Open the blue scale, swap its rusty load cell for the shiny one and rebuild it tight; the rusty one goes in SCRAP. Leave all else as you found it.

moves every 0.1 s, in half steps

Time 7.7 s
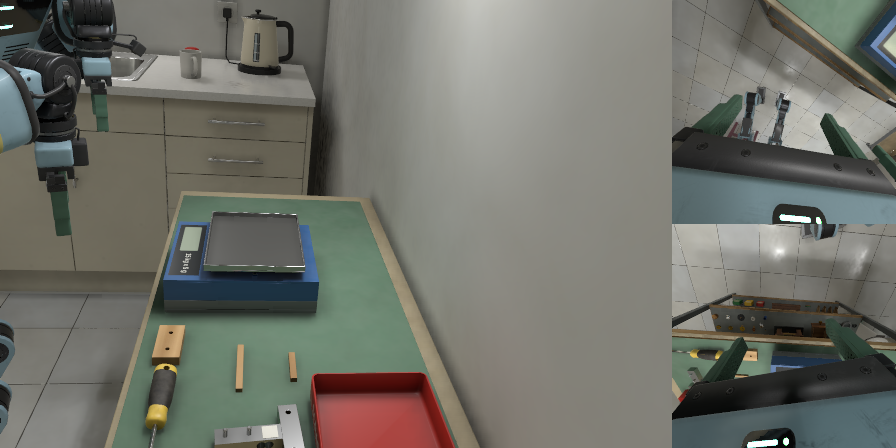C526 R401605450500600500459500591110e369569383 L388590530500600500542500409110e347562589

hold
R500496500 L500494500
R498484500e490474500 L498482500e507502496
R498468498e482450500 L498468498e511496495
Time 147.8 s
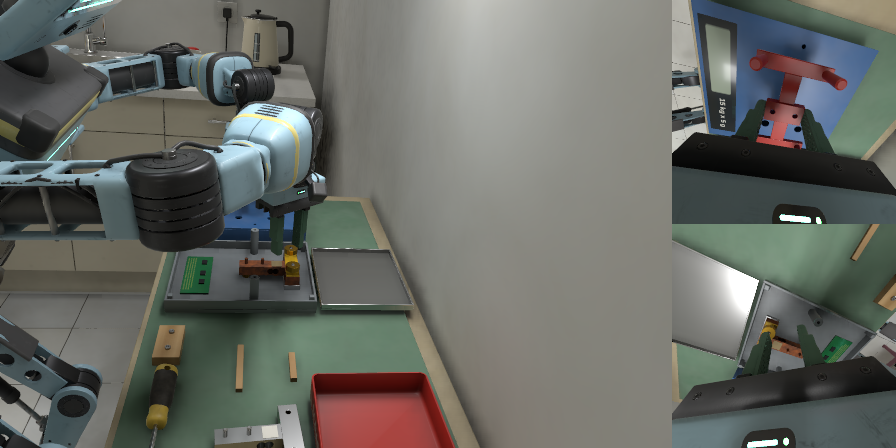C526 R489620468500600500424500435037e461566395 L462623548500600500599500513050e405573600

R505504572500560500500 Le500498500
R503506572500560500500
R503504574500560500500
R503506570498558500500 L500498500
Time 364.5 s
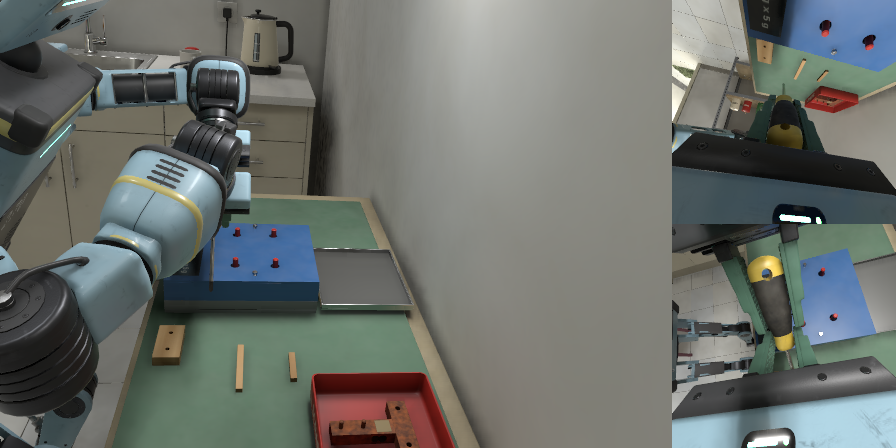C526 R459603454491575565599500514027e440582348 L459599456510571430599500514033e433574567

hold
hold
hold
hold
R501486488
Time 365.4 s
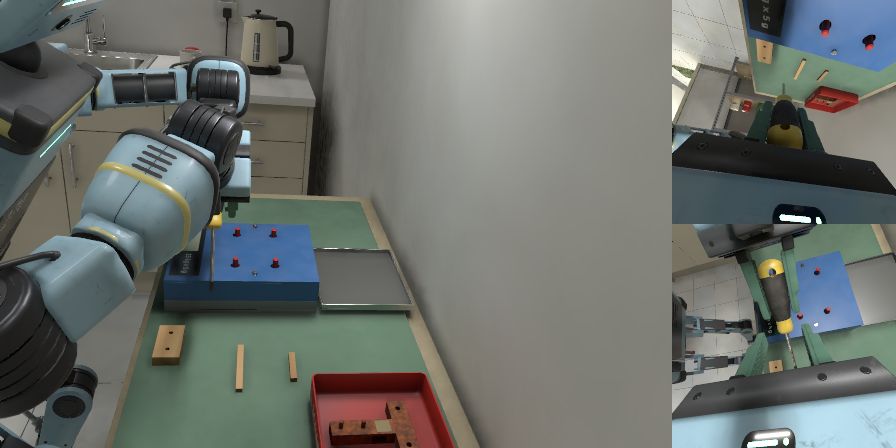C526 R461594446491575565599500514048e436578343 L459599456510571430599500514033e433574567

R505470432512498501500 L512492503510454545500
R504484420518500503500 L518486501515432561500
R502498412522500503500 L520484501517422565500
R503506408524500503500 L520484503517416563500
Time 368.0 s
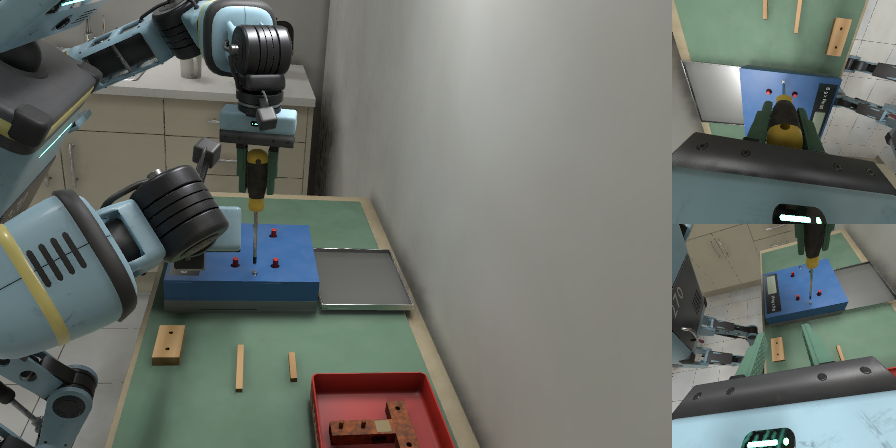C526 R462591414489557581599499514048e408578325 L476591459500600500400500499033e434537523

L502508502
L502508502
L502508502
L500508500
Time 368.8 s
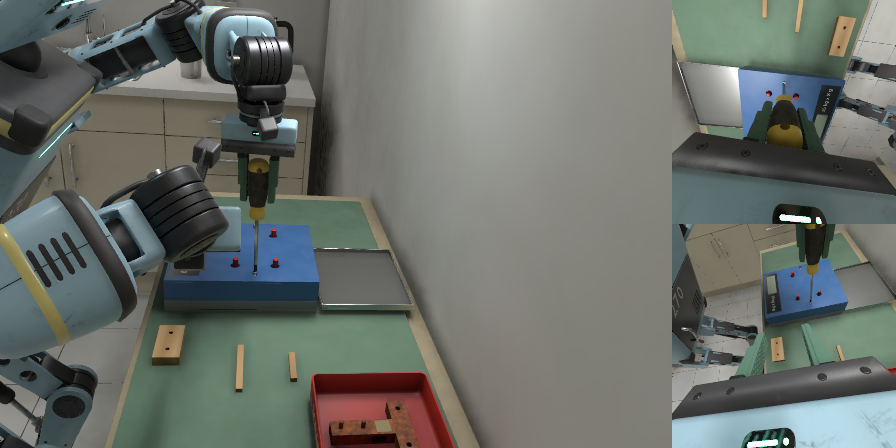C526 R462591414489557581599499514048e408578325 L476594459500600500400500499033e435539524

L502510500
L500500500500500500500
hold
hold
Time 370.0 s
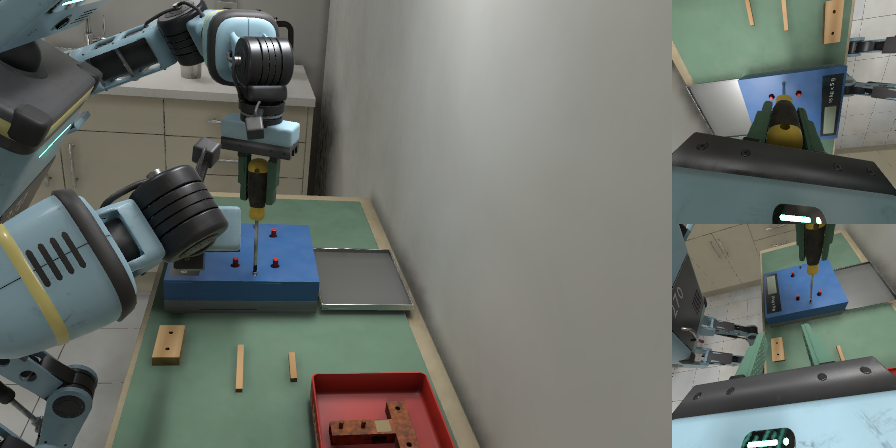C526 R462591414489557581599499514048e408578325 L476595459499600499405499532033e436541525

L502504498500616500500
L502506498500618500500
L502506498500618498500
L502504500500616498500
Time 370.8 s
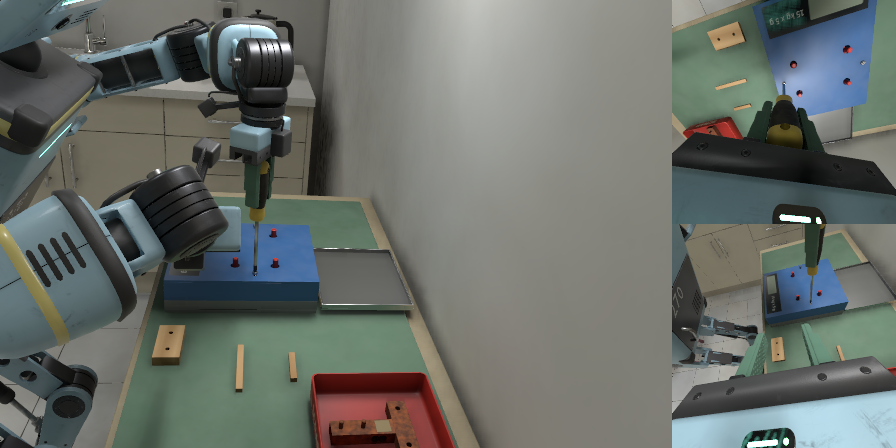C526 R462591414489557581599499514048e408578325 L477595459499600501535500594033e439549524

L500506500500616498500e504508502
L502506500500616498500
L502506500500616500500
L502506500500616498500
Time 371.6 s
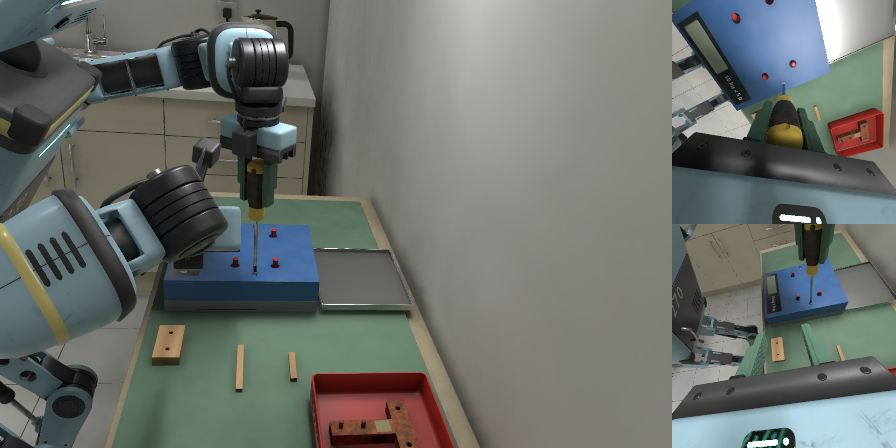C526 R462591414489557581599499514048e408578325 L476595458501600501582500443033e440554525

L502506500500616500500
L500506502500616498500
L500506502500608498500
L502506500500568500500
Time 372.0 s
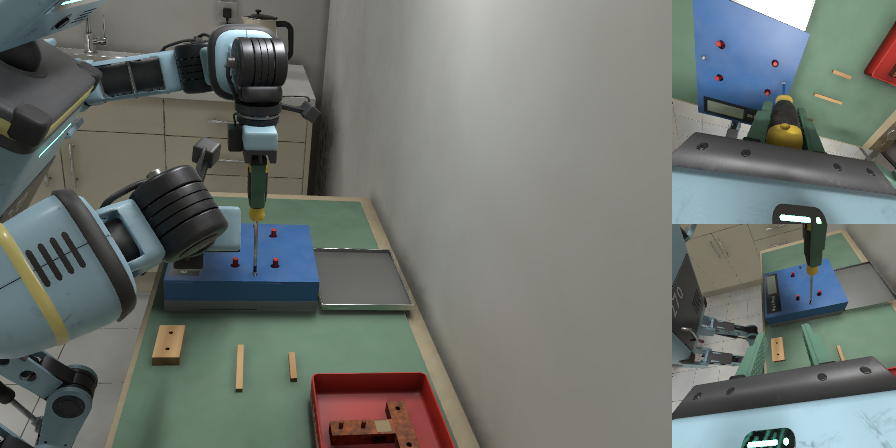C526 R462591414489557581599499514048e408578325 L476595459501600500513499401033e441556526

L502504500500526500500
L502496500
L502488500500492500500
L500488498500452500500
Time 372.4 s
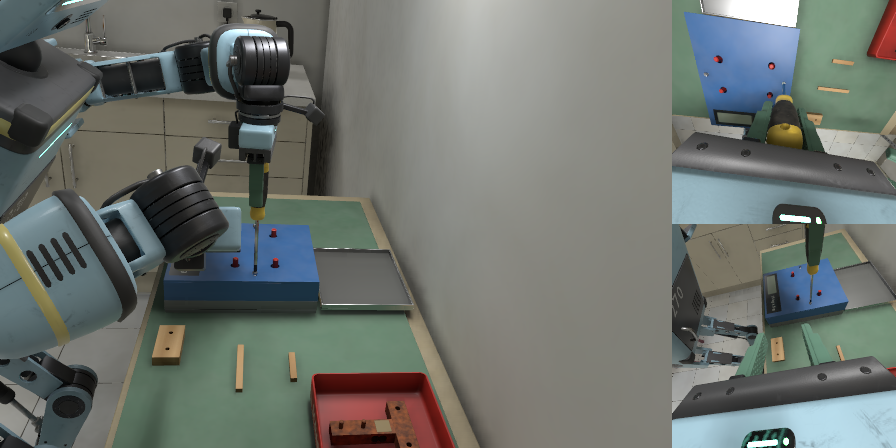C526 R462591414489557581599499514048e408578325 L476594459500600499504499400033e441556526

L498494498500410500500e496486498
L500498498500390500500
L502498500498386500500
L502500498498384500500
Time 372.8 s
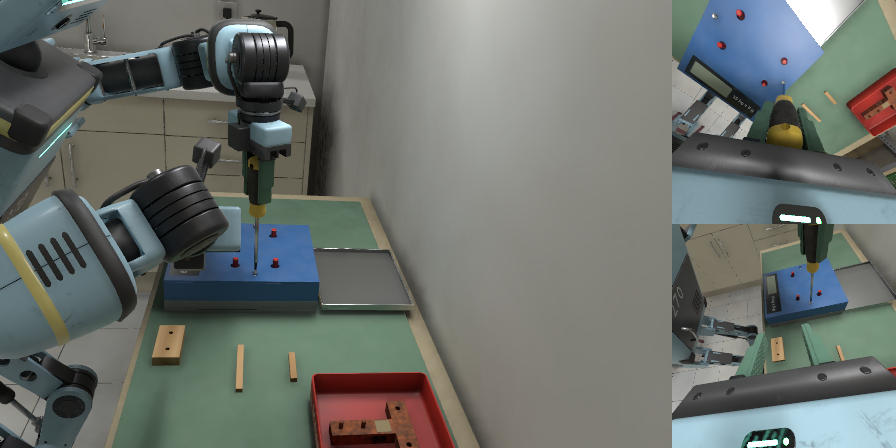C526 R462591414489557581599499514048e408578325 L476593458501600500562500422033e440553525

L502500500500386500500
L502500500500386500500e496486496
L500500500498386500500
L500500500498384500500
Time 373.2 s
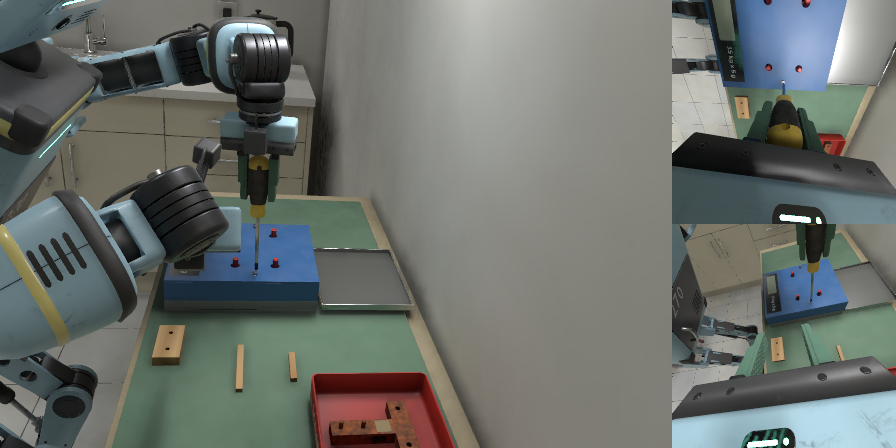C526 R462591414489557581599499514048e408578325 L476593458501600500600499506033e439551525

L502498500500384502500
L502498500500384502500
L502500500500384500500
L500500502500384500500e492480504
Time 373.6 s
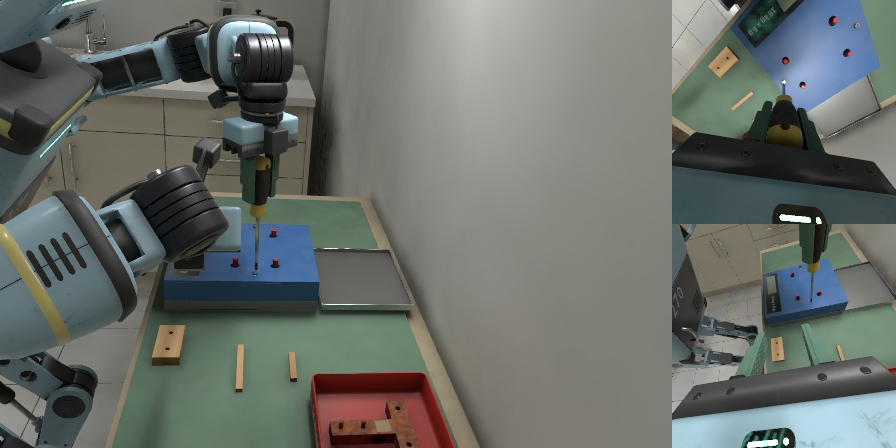C526 R462591414489557581599499514048e408578325 L477593458500600501560500580033e439549524

L500500502500384500500
L500498502500384500500
L500500502500386500500
L500500502498386500500
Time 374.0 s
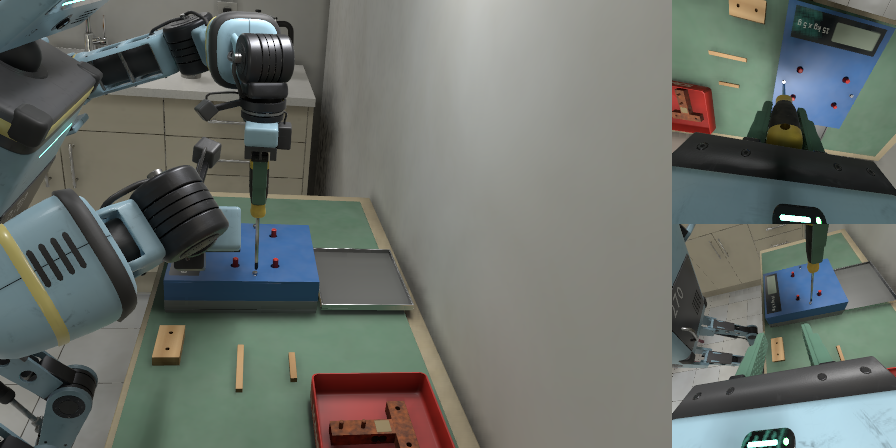C526 R462591414489557581599499514048e408578325 L477593459499600500479499598033e437545524

L500500502498386500500
L500498502500386502500
L498498500500384502500
L498500498500384500500
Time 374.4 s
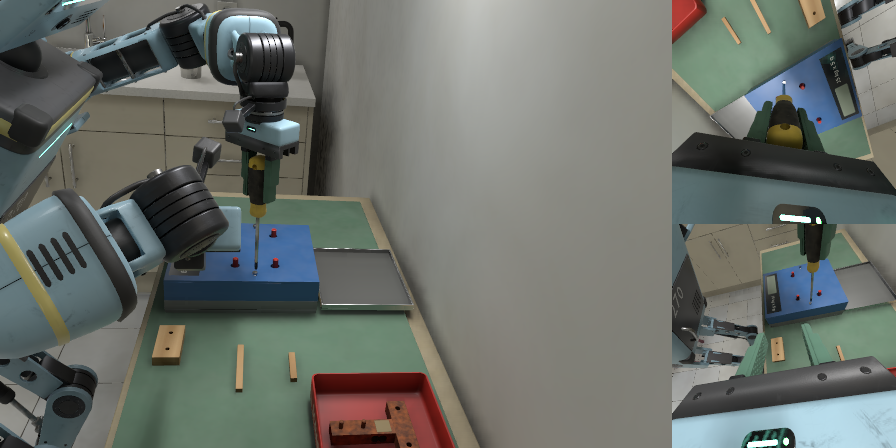C526 R462591414489557581599499514048e408578325 L477593459499600499412499548033e436542525

L498500500500394500500
L498502500500434500500
L500504500498474500500
L500510502
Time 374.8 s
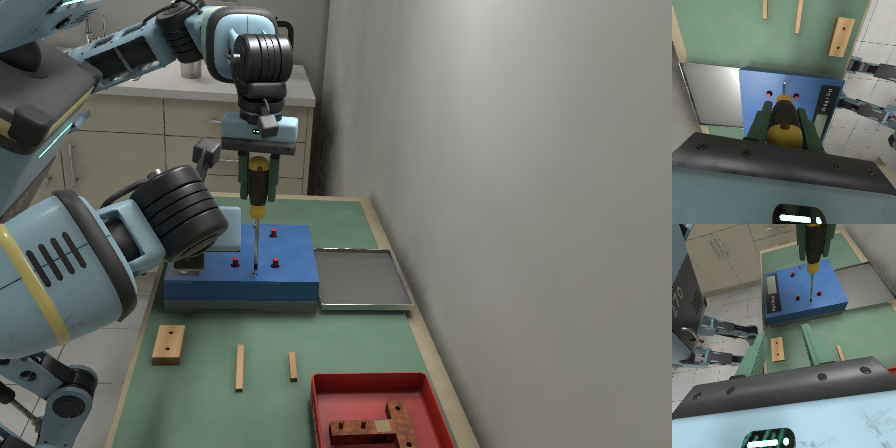C526 R462591414489557581599499514048e408578325 L476594459500600499400500499033e435539525

L500514502
L500510500
hold
hold
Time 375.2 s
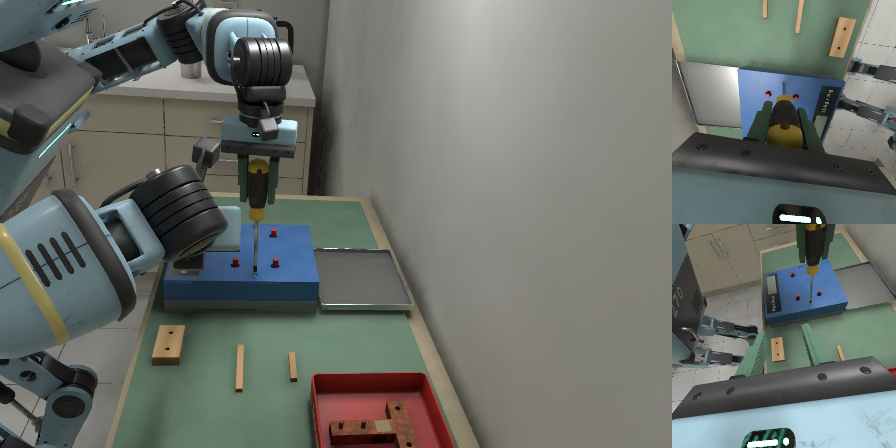C526 R462591414489557581599499514048e408578325 L476595459500600499400500498033e435540525

L502506498500548500500e502504496
L504508498500596500500
L504508496500616498500
L502508498500616498500
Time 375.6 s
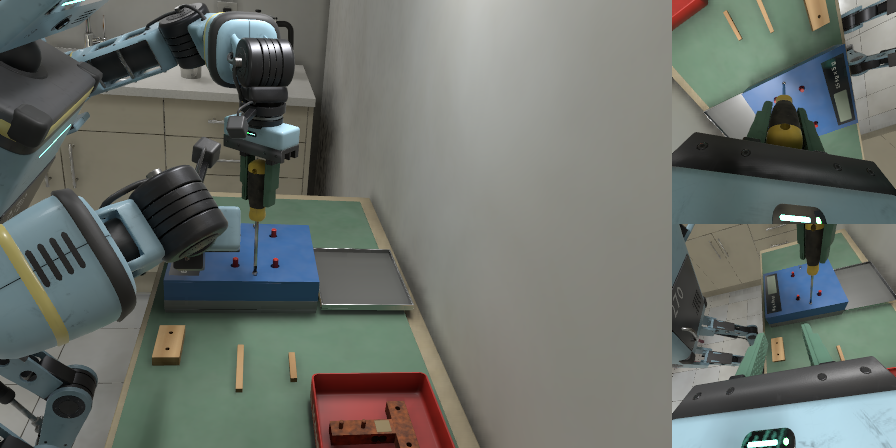C526 R462591414489557581599499514048e408578325 L477595459499600500420499560033e436542525

L502508498500618498500
L504508498500618498500
L504508498500616500500
L504508498500616498500
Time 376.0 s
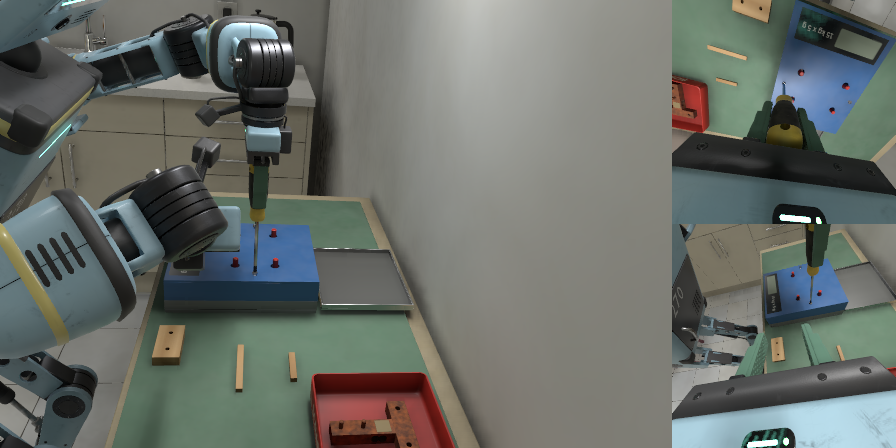C526 R462591414489557581599499514048e408578325 L477595459498600501493499600033e438546524

L502508498500618498500
L502508498500618498500
L502508498498618498500
L502508498498616498500
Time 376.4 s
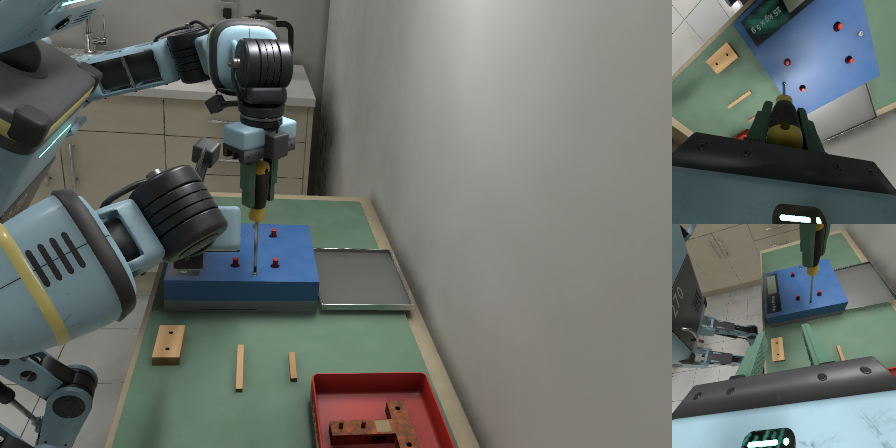C526 R462591415489557581599499514048e408578325 L476595459499600501571500571033e439550524

L502508498500616498500
L502508498500616498500e502506504
L502508498498618498500
L502508500498618498500
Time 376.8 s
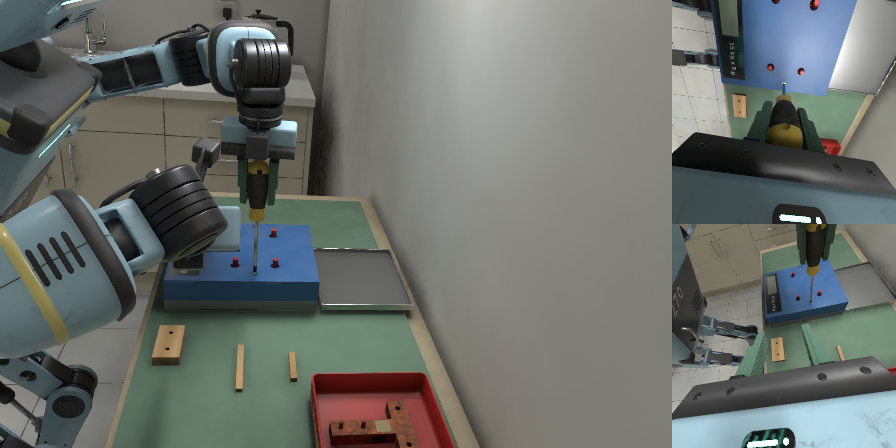C526 R462591415489557581599499514048e408578325 L476595458500600501600500493033e439551524

L502508498498616498500
L502508498500616498500
L502508498500618498500
L502508500498618498500
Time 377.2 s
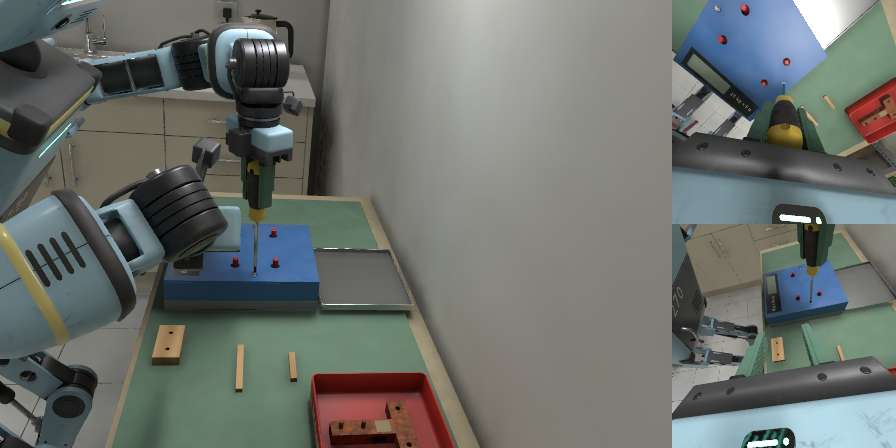C526 R462591414489557581599499514048e408578325 L476595458500600501560500420033e440554525

L502508500498618498500
L502508500498608498500
L502508500498570500500
hold
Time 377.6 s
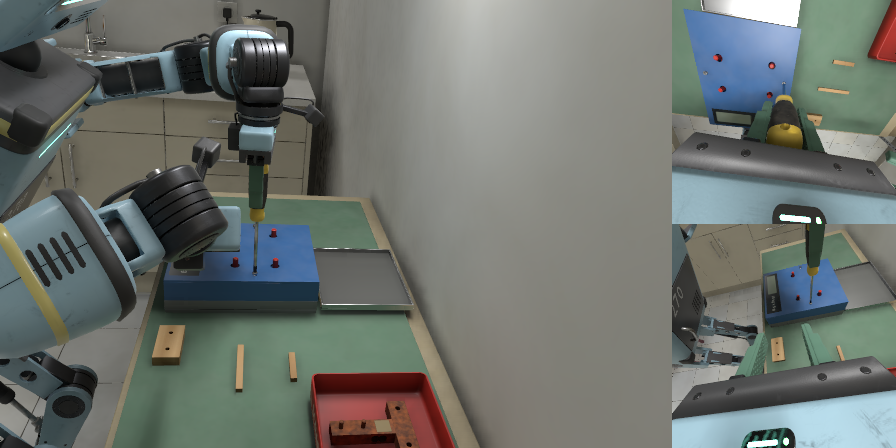C526 R462591414489557581599499514048e408578325 L476595459500600500502500400033e441556526

L502500498
L502492498500494498500
L502492498500454498500
L500494498498410498500
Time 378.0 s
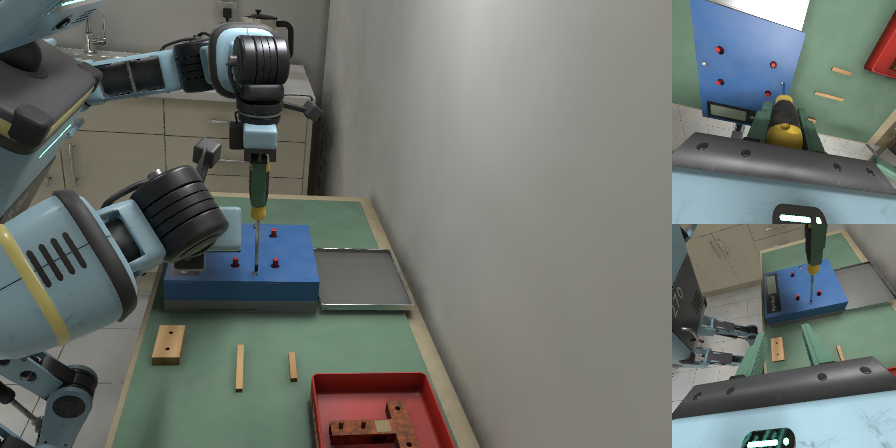C526 R462591414489557581599499514048e408578325 L476594458501600500525500403033e441555525

L500498498498390500500
L502498498498386502500
L502500498500386502500e494484496
L500500500500384500500
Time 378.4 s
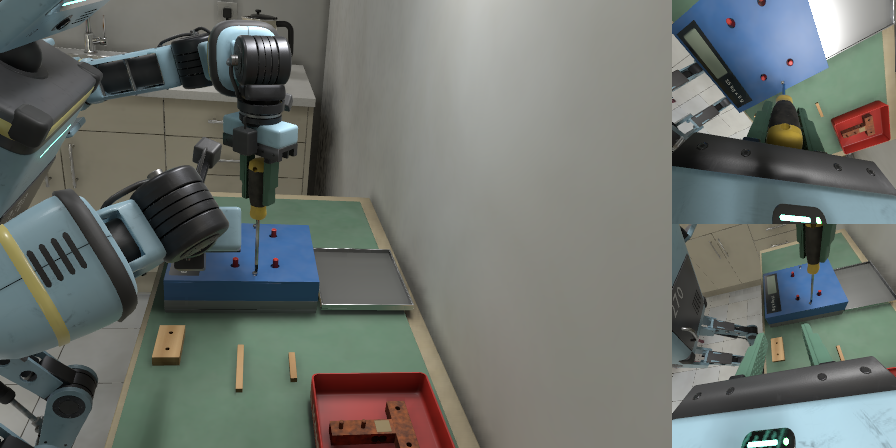C526 R462591414489557581599499514048e408578325 L477594458501600500589500454033e440553525

L500500500500384500500
L500498500498384500500
L502500500498386500500
L502500500500386500500
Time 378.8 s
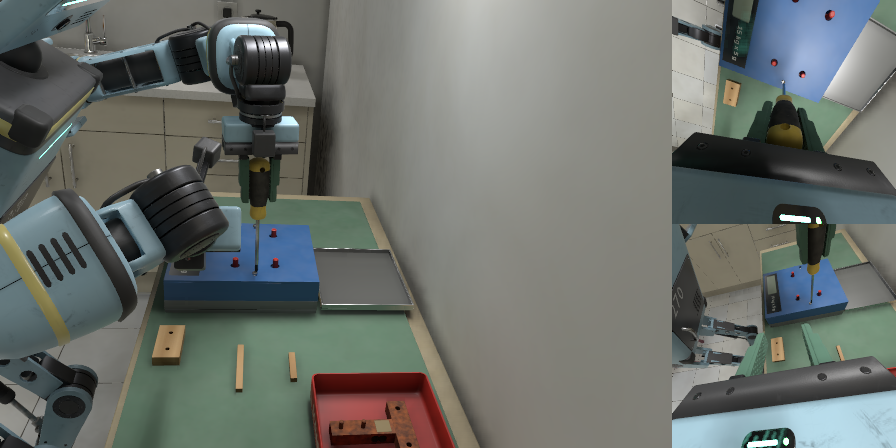C526 R462591414489557581599499514048e408579325 L477594458501600500593499537033e439550525

L502500500500384502500
L500498500500384502500
L500500502500386500500
L500500502500384500500
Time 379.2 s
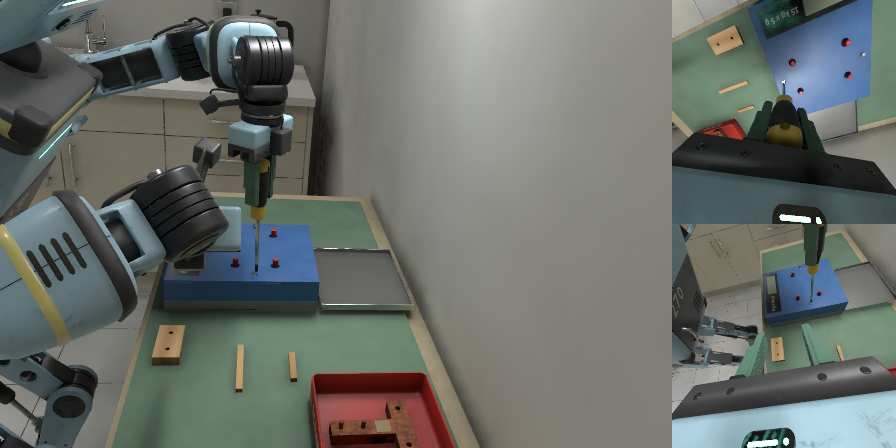C526 R462591414489557581599499514048e408579325 L477594458500600501533500595033e438548524

L500500502500384500500e494482500
L502498502500384500500
L500498502500386500500
L498500502498386500500
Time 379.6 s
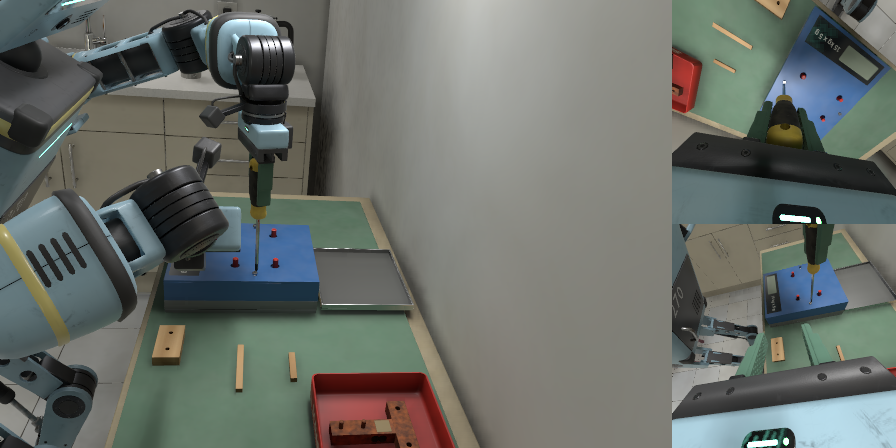C526 R462591414489557581599499514048e408578325 L477594459499600500450499587033e437545524

L498500502498384500500
L500500502500384502500
L498500500500384502500e488476495
L498500500500392500500
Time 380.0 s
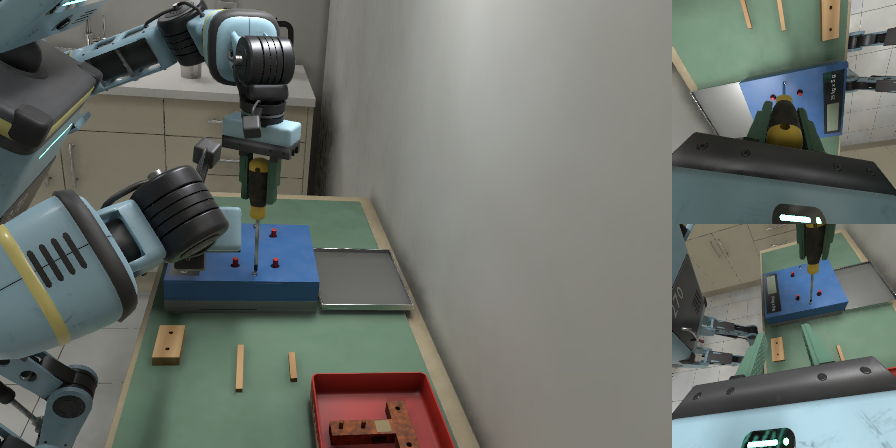C526 R462591414489557581599499514048e408578325 L477594459499600499402499519033e435541524

L498500500500434500500
L500504500500476500500
L502510500
L500512500
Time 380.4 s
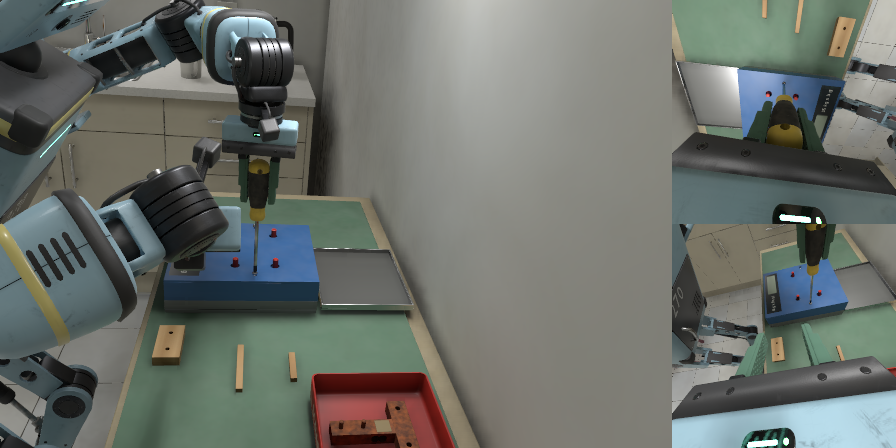C526 R462591414489557581599499514048e408578325 L476595459499600499400499499033e435539524

L502510500
hold
hold
L502510500500548500500
L502510500500596500500
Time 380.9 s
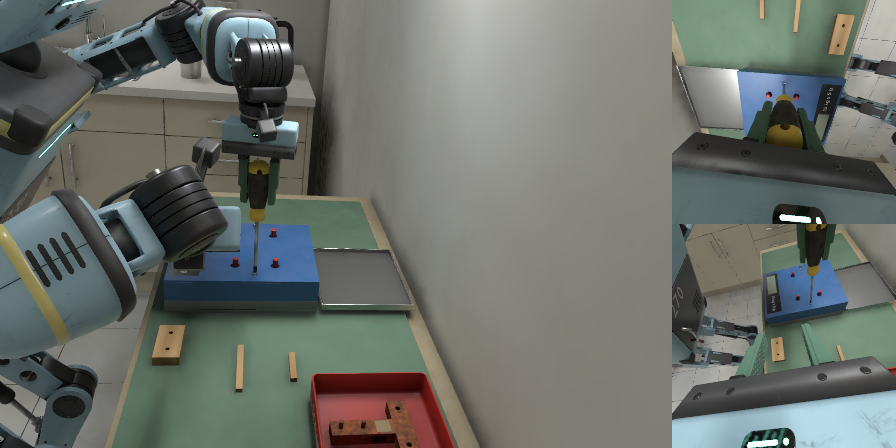C526 R462591414489557581599499514048e408578325 L476595459499600499401499512033e435540524

L502510500500614498500
L502510500500616498500
L504510498500618500500
L504510498500618500500
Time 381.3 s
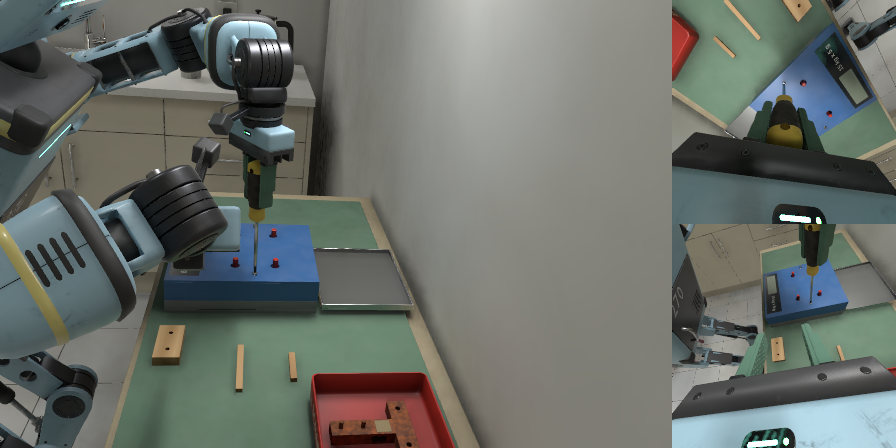C526 R462591414489557581599499514048e408579325 L477595459499600500443499582033e437545524

L502510498500618498500
L502510500500618498500
L502510500500618498500
L502510498500616500500e504512502
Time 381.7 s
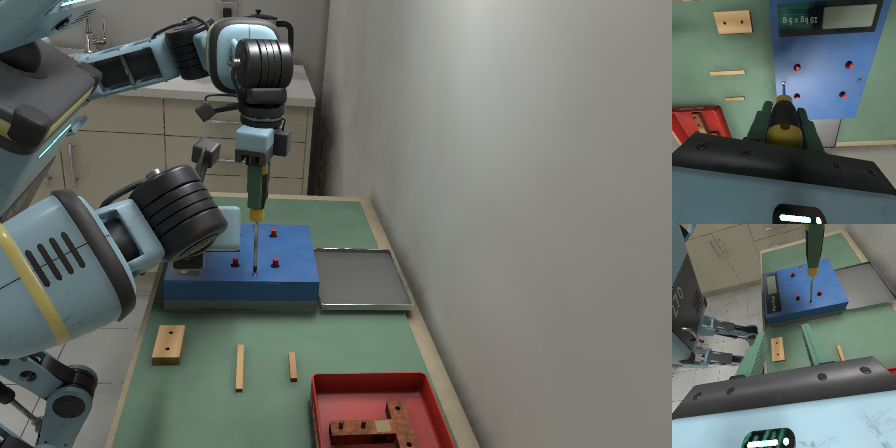C526 R462591414489557581599499514048e408579325 L476595459499600501514499599033e438548524

L502510498500616500500
L502510498500618498500
L502510500498618498500
L502510500498618498500
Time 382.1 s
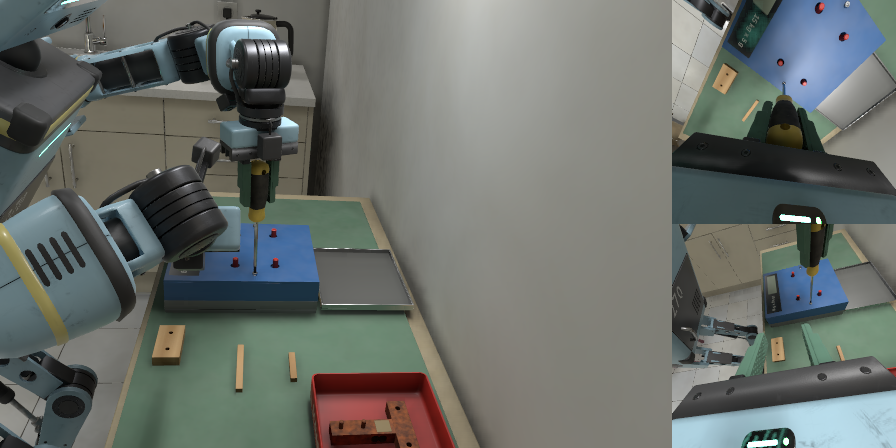C526 R462591414489557581599499514048e408578325 L476595458500600501584500554033e439550524

L502510498500618498500
L502510498500616498500
L502510500500616498500
L502510500498618500500
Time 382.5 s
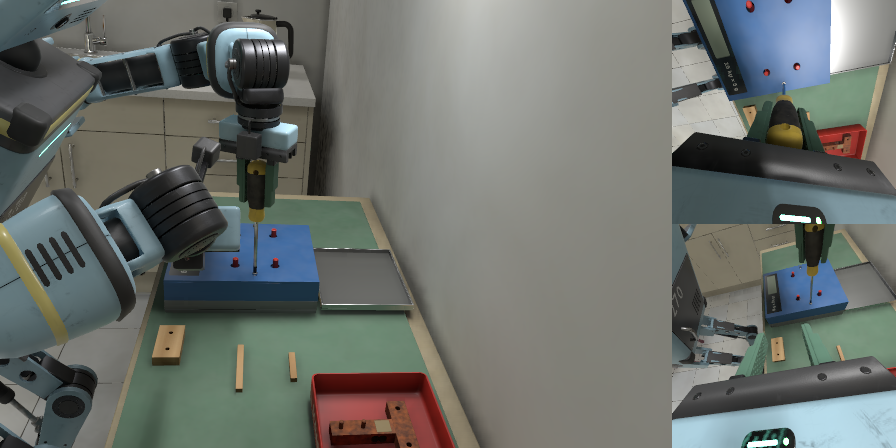C526 R462591414489557581599499514048e408578325 L476595458501600501592500462033e440553525

L502510500498618500500
L502510500498616500500
L502510500498618498500
L502510500500610498500
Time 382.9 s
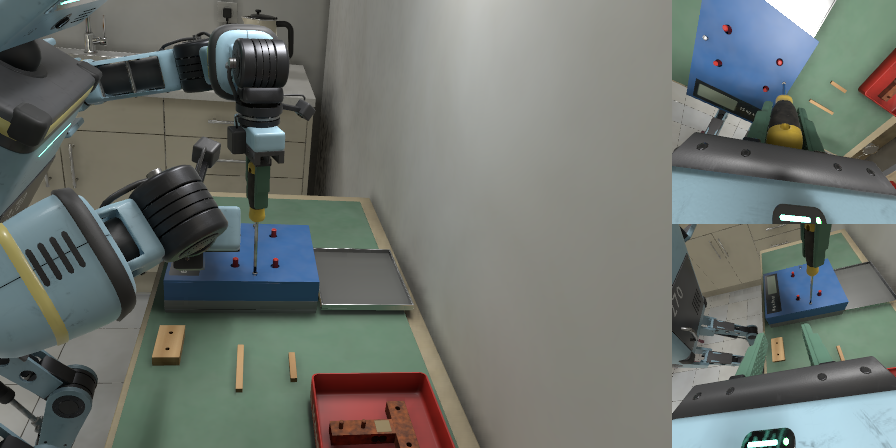C526 R462591415489557581599499514048e408578325 L476595459501600500532500405033e441555526

L502510500500570500500
L502508498
L502502498498506500500
L502494498498494500500
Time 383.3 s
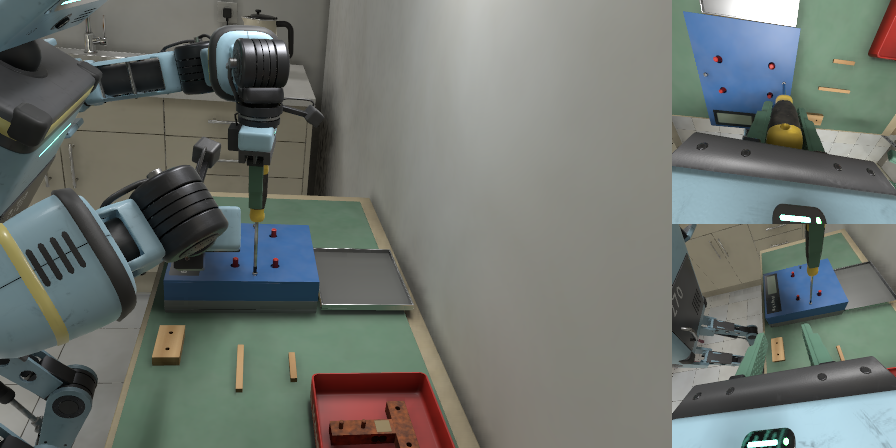C526 R462591414489557581599499514048e408578325 L476595459500600500502500400033e441556526

L502492498498454500500e496486502
L500494498498410498500
L500498500500390500500
L500500500500386500500
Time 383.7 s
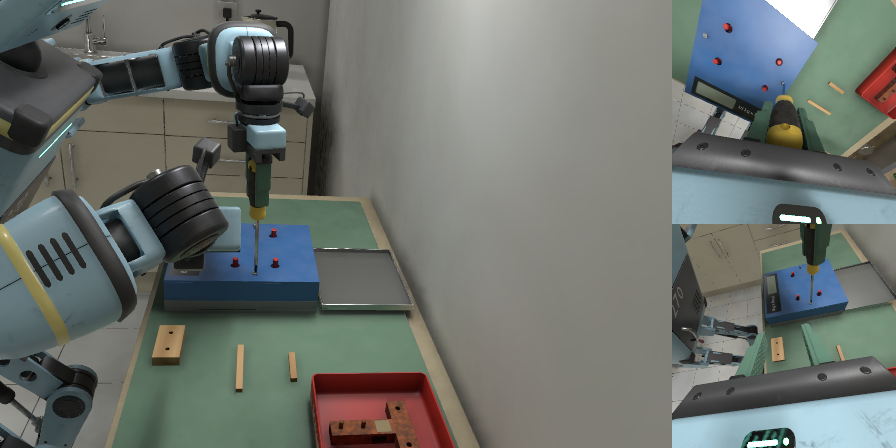C526 R462591414489557581599499514048e408578325 L476594458501600500553499415033e440554526

L502500498500384500500
L502500498498384500500
L502500500498384500500
L500500502500386502500
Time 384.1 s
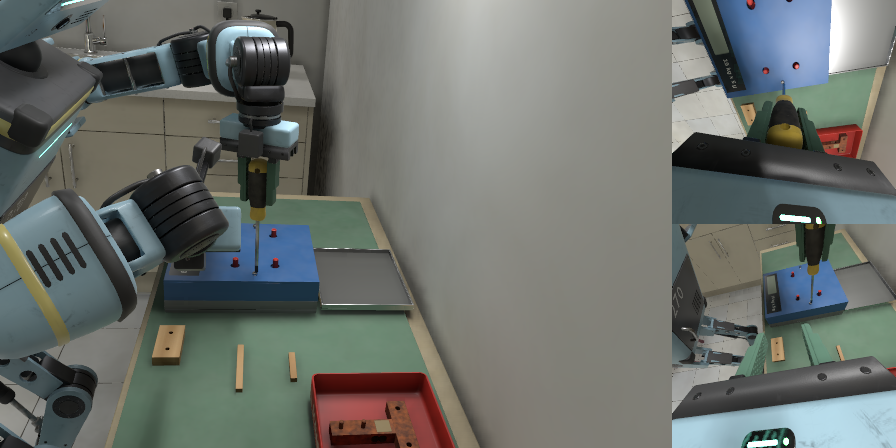C526 R462591414489557581599499514048e408578325 L477595458501600500599499486033e440552525

L502498500500386502500
L502500498500384500500
L500500500500386500500e494482500
L500498502500386500500
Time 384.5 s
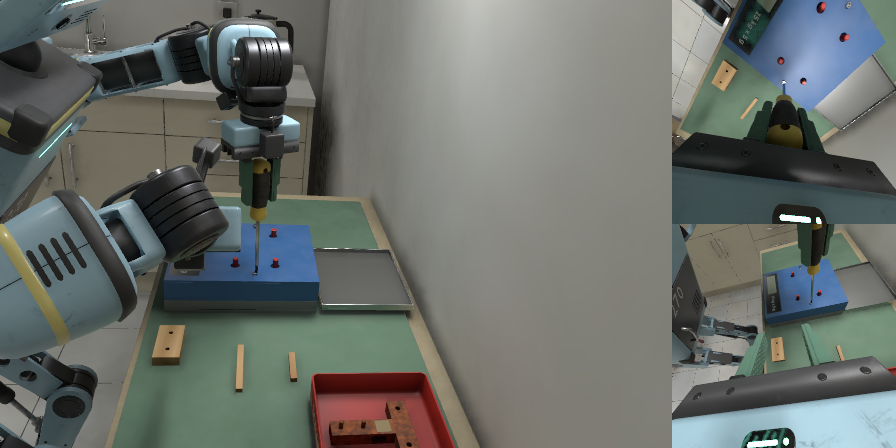C526 R462591414489557581599499514048e408578325 L477595458500600501576500565033e439549524

L502500502500384500500
L502500502500384500500
L500500502500386500500
L500500502498386500500
